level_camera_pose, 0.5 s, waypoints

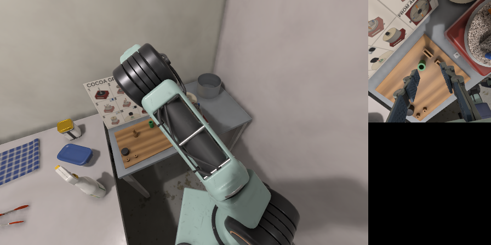R -170 609 538, 1 100 0, 100 -1 -5, 49. Base. Camera 768, 0 81 59, 100 0 0
R457652384501600500600499495049 B500500500

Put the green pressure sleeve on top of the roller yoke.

R450669381500600500599500483049
